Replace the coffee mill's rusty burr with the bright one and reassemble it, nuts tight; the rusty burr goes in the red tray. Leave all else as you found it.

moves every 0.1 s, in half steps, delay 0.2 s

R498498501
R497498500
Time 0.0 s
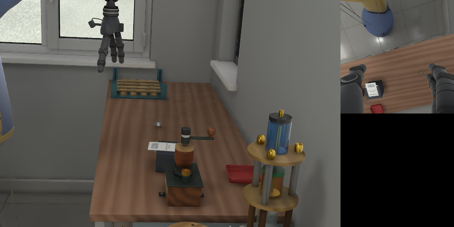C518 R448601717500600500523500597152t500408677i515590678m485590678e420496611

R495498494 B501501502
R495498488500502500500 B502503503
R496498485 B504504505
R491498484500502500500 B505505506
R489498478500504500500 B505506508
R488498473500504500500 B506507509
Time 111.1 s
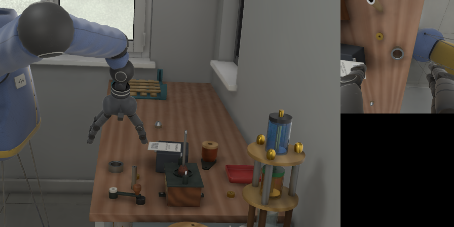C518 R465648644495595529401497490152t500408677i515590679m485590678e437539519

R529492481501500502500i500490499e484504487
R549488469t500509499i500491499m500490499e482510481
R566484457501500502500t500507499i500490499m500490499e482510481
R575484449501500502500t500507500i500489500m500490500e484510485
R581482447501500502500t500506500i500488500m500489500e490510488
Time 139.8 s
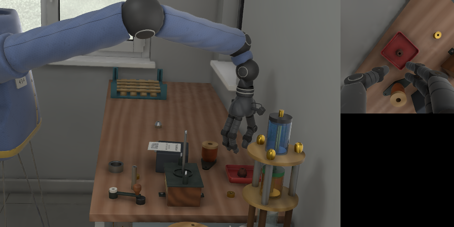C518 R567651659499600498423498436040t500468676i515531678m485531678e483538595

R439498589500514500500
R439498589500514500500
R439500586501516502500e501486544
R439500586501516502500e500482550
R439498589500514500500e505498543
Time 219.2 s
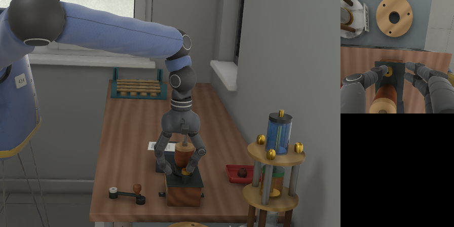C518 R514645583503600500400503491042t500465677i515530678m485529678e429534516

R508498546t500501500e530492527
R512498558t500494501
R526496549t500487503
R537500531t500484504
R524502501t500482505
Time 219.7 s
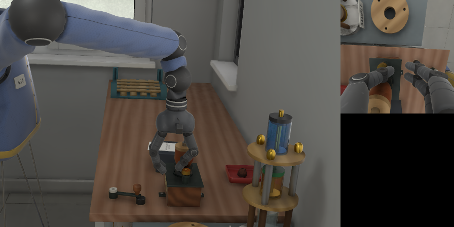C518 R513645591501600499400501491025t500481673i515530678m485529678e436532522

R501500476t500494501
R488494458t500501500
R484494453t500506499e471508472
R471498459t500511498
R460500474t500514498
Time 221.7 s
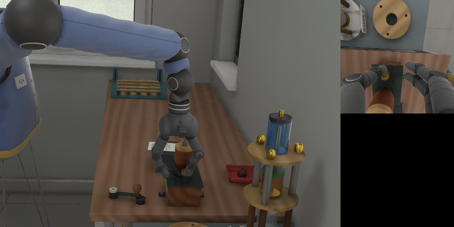C518 R512646582502600500400502491038t500469677i515530678m485529678e429534516

R512496555t500493502
R524496547t500487504
R538498533t500484504
R539502506t500481505
R527500485t500493501
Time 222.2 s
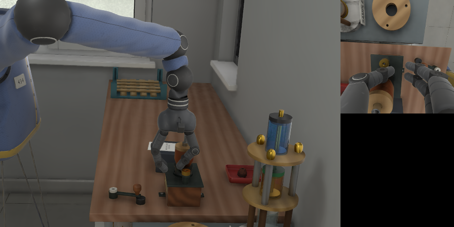C518 R516645593501600500400501491030t500477674i515530678m485529678e438532524

R510494487t500501500
Rt500504499
hold
hold
Rt500501500
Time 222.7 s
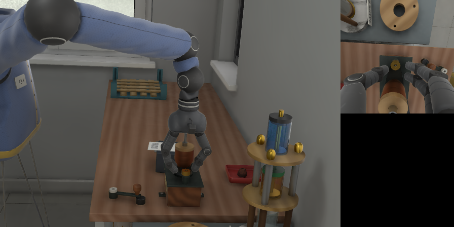C518 R521646591501600500400501491039t500468677i515530678m485529678e439532524

R498498501
hold
hold
R488498492e491500492
R477498483
R478496474
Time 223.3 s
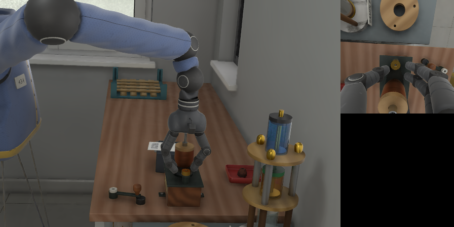C518 R521646591501600500400501491038t500469677i515530678m485529678e438532524

R481498469
R474500469t500508498
R465500477t500511498
R460502487t500513498
R465502496t500512498
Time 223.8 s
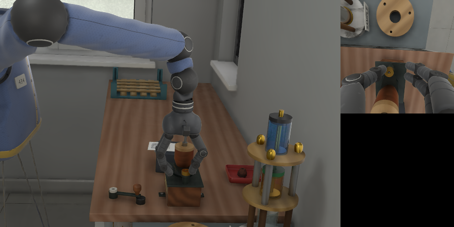C518 R516646583502600500400502491045t500461677i515530678m485529678e430534517

R477500509t500503499
R488496520t500498500e505494506
R505496525t500496501
R516496525
R517498530t500498501
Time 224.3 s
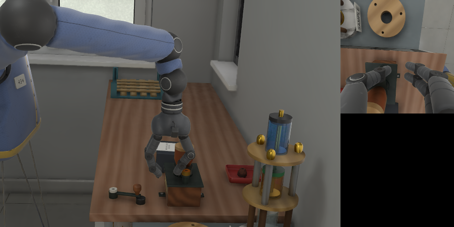C518 R510646584502600500400502491035t500472676i515530678m485529678e430533516

R515498537t500493502
R523498533t500489503
R532500525t500485504
R535500517t500482505
R533502508t500482504
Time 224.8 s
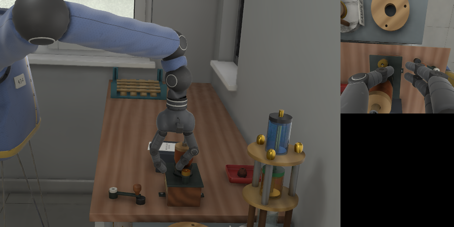C518 R514646592501600500400501491026t500481673i515530678m485529678e437532523

R520498496t500495501
R508494488t500503499e497498500
R499494490t500506499e496498498
hold
hold
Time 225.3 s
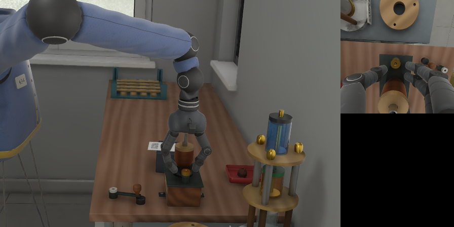C518 R521646591501600500400501491042t500465677i515530678m485529678e439531525

R500498503
hold
hold
hold
hold
R498490501
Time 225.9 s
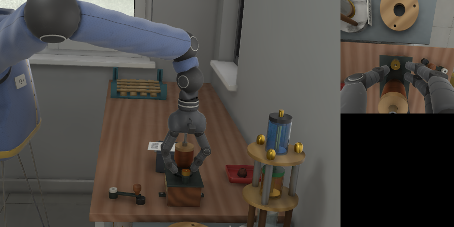C518 R521646591501600500400501491038t500468677i515530678m485529678e439531525

R498482501500504500500
R498470501500512500500
R497462503500518500500
R490458503499524498500
R484462503500532497500
R471482503502534499500
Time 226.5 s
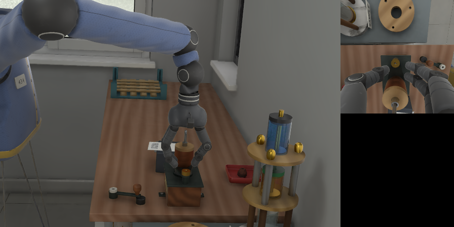C518 R521640591501600500400501501038t500468677i515530678m485529678e436529524

R459502504500534500500e482510479
R453514506500534500500e481514477
R448516507502534499500e480520473
R448518507502534499500e478522471
R450518506503534500500
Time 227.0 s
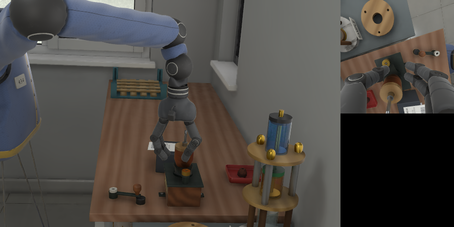C518 R511639592503600500406503534038t500468677i515530678m485529678e430532518

R450518506501534502500
R450518506500534500500
R448518507502534499500
R447518506503534500500e475522474
R449518504503534500500e476516478
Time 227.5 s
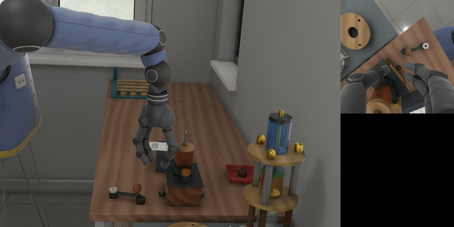C518 R497645593504600500422503563038t500468677i515530678m485529678e425537511

R449518504503534500500
R449518504503534500500
R450518506500534500500
R448518507500534500500
R448518507503534500500
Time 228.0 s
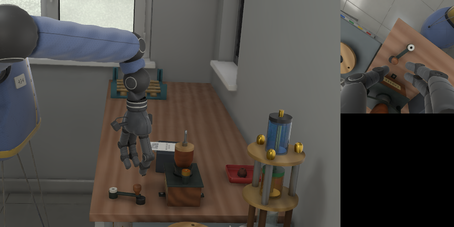C518 R483651594506600501448502585038t500468677i515530678m485529678e419542506

R449518504503534500500e476522478
R451520504503534500500e479516484
R465524506503530500500e487520488
R480526504501526502500
R491522502500518500500
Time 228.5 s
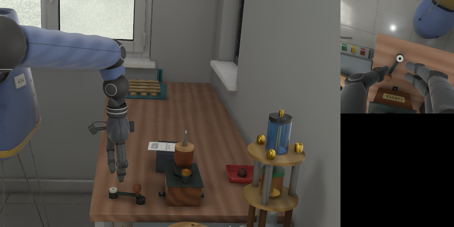C518 R470657595507600502478500598038t500468677i515530678m485529678e415546502

R496514501500510500500
hold
R497500503502502499500
hold
R498498501500500500500
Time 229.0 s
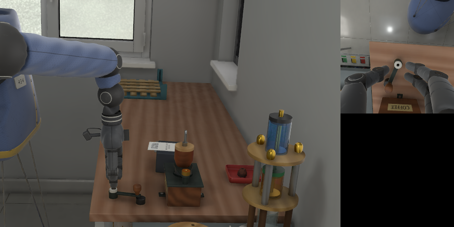C518 R468661595506600501490499600038t500468677i515530678m485529678e416548501

hold
hold
hold
hold
R497508503t500503499i500499500m500499500
R497520503t500511497i500493499m500493498
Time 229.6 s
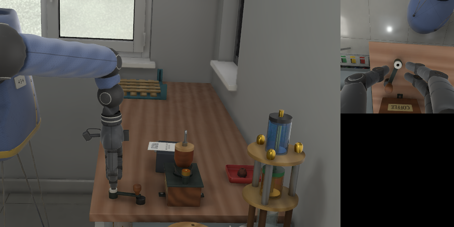C518 R468662595507600502490499600038t500468677i515530678m485529678e415549501

R498534501500498500500t500504499i500498500m500498500
R497542500t500511497i500492498m500491498
R496536501t500496502i500502501m500502501e505520496
R498522501t500495502i500502501
R498508501
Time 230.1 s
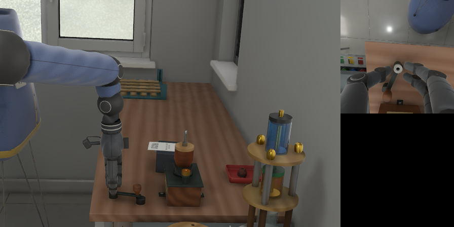C518 R468670595506600502490499599023t500478674i515524677m485524677e418553501

hold
hold
hold
Rt500505500i500495500m500492500
Rm500490500
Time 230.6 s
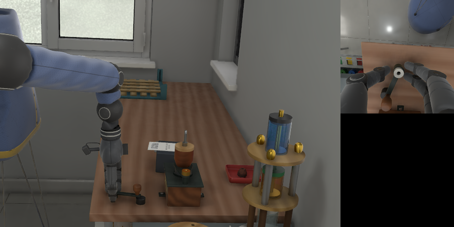C518 R468673594506600502490499599033t500471677i515527678m485527678e419554501

Rt500505500m500495500
Rt500505500i500495500m500495500
Rt500505500i500495500
Rt500501500i500499500m500500501
Rt500505498i500497499m500496499
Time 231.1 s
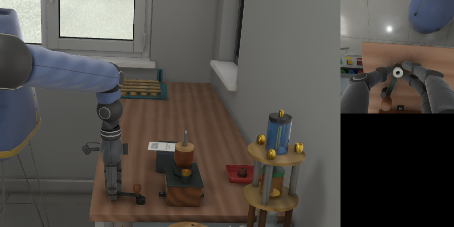C518 R468673594507600502490499599019t500478677i515521678m485519678e419554501

Rt500511495i500493497m500491496
Rt500515494i500489496m500488495
hold
Rt500514495i500489497m500488496
hold
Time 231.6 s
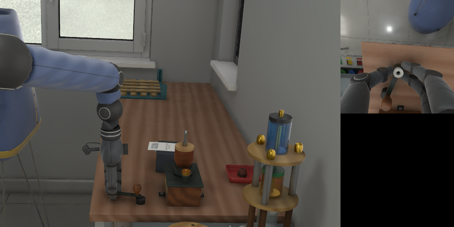C518 R468673594507600502490499599016t500480676i515519677m485518678e419554501

hold
R498492504500498500500
R498486504501498502500
R498476501504498502500t500512496i500492497m500490496
R500466500504498502500t500509497i500494498m500492497
R501452502503496500500
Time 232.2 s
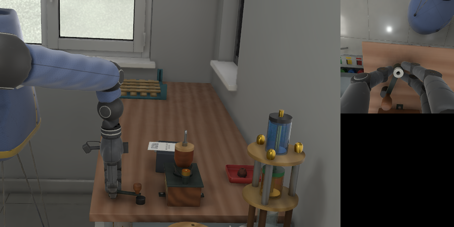C518 R468670595505600504488497599016t500480676i515519678m485518678e417553500

R504442502501496502500t500511496i500493498m500491497e479480497
R513432500500494500500t500512495i500492497m500490496e481470503
R524424501500494500500t500514495i500491497m500489496
R538422499500492500500t500514494i500490496m500488495
R551424496498490501500
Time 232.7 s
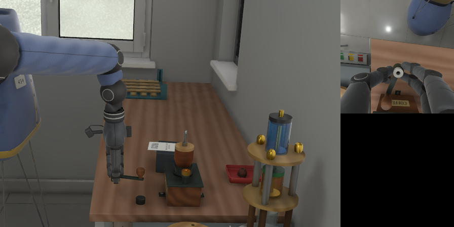C518 R471654594505600505484495599016t500480676i515519678m485518678e412547500

R569426494498492501500e515462521
R579430494500492500500e519462526
R581434500499490498500e523446536
R580436505499492498500e524434547
R583432514499492498500e533440551
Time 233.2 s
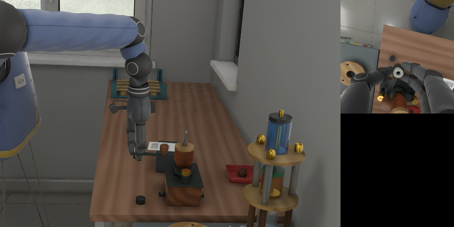C518 R491635592503600506475495597016t500480676i515519677m485518678e417534508

R579434522499492498500e540456550
R573440530499492498500e541462552
R565446534499492498500e540466550
R557448533500492497500e533470545
R547456531500494497500e524462547
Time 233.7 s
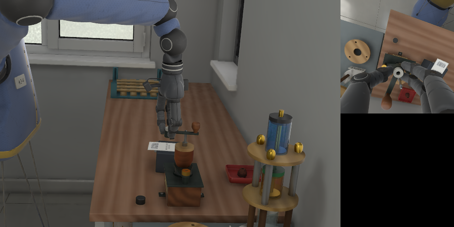C518 R512618599503600506467496594016t500480676i515519677m485518678e428520523

R538466526499496498500e516456550
R532474523499496498500e515468540
R527488519500496497500
R522502513499496498500
R513516510497494503500
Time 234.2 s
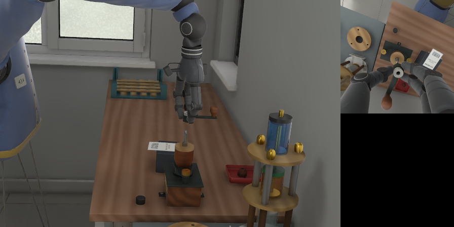C518 R523610605503600506463496593016t500480676i515519677m485518678e433511535

R506522508497496503500
R502520506497498503500
R498510504
R497502503
hold
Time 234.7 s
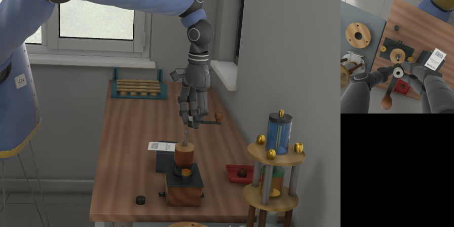C518 R526616607500600503460497592016t500480676i515519677m485518678e438512539

hold
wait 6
R496496501
R492498499
R483498496500500497500
R479500494502500496500
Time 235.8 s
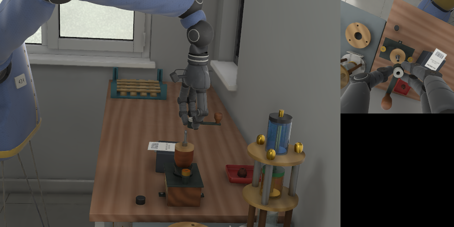C518 R525616606500600503460497592016t500480676i515519677m485518678e438512538

R481500493503498497500
R485502494503498497500
R492506499e492506488
R496510501
R497508503
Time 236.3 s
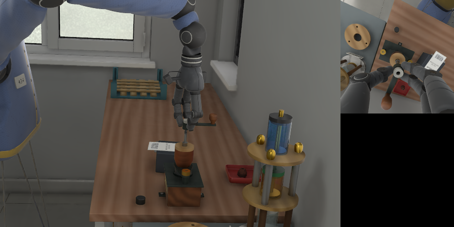C518 R521617604503600505459496591016t500480676i515519677m485518678e433514533

R497504503
hold
hold
hold
hold
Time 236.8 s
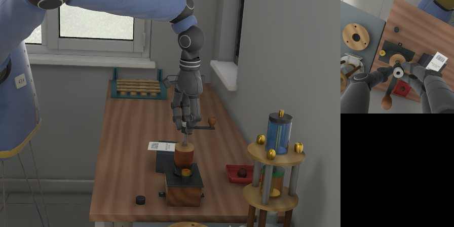C518 R521619604503600505459496591016t500480676i515519677m485518678e434514533

R498506501
R498518501
R498528501
R497532503
R497526503
R497516503
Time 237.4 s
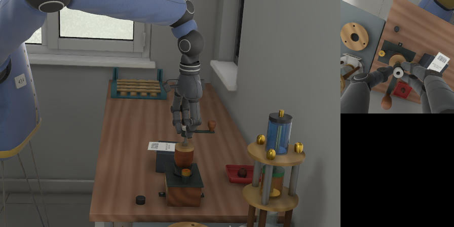C518 R521624604503600505459496591016t500480676i515519677m485518678e436518532

R497506503
hold
hold
R498498501t500510496i500493498m500491496
Rt500504499i500498499m500497499
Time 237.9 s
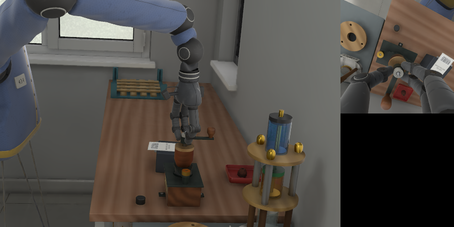C518 R521628604503600505459496591016t500479676i515519677m485518677e436519531

Rt500499500i500501500m500501500
Rt500498500i500502500m500502500
Rt500497500i500503500m500503500
R497496503t500496500i500504500m500504500
R498488501t500492500i500509500m500510500
R498476501i500507500m500508500e495490504
R497456503e489478509
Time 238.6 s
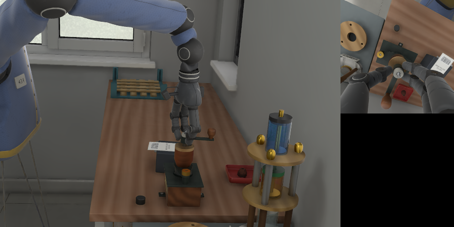C518 R521628604503600505459496591025t500475676i515523677m485522678e436519531

R495438504i500502500
R490444501497500500500
R482460494
R470494486i500500501
R458524481498500501500
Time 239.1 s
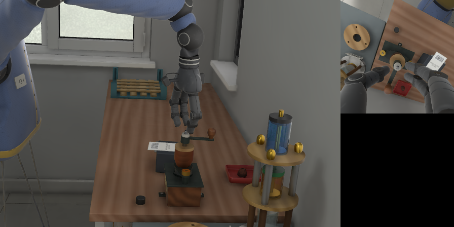C518 R520616604503600505459497591037t500469676i515529677m485529678e431513532

R445548476e479526463
R438560474497500503500
R434564472
R434568472
R437572472498500501500e478546456
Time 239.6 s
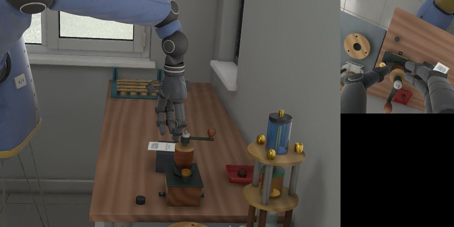C518 R506627597502600503459498591037t500469676i515529678m485529678e425520521

R444576477497500503500e486542465
R455582483e497546471
R466588487497500500500
R479584491497500500500e518570475
R487572498498500501500e523570481
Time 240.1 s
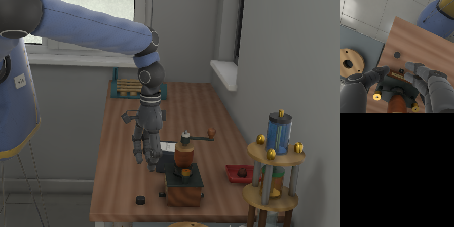C518 R492649590501600501459499591037t500469676i515529678m485529678e422532512

R494550500e516542491
R496528501
R497510503
hold
hold
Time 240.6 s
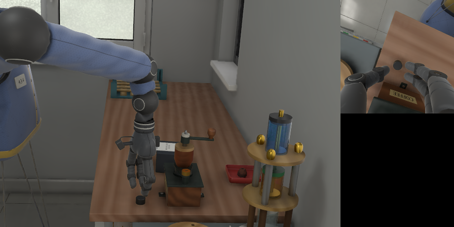C518 R490665589501600500459500591037t500469676i515529678m485529678e426542510

hold
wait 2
R498506501
R498514501
R500524500
R500528500
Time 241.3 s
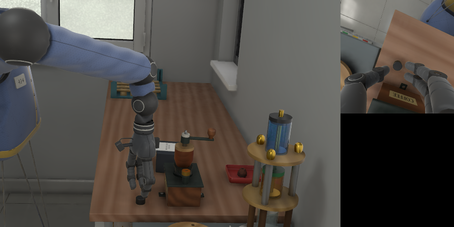C518 R490666589501600500459500591037t500469676i515529678m485529678e426543510

R500524500
R498516501e505522496
R497506503e502518496
Re499512496
hold
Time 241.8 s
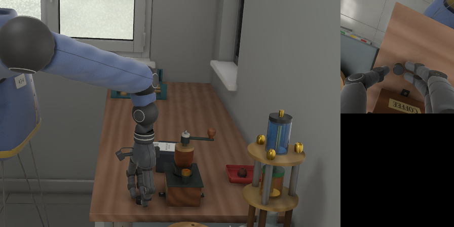C518 R490673589501600500459500591037t500469676i515529678m485529678e428547509

hold
Rt500503501i500495500m500497501
Rt500511501i500489500m500489501
Rt500501500i500498500m500499500
Rt500507498i500494498m500494498
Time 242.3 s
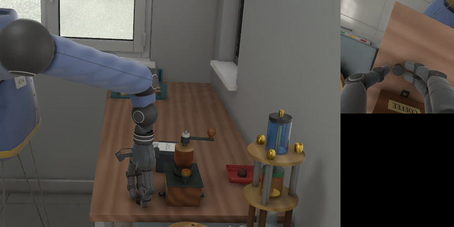C518 R490673589501600500459500591031t500472677i515525678m485527679e428547509

Rt500502499i500499499m500498499
Rt500508498i500494499m500493499
Rt500512497i500491498m500491498
Rt500515495i500488497m500488497
hold
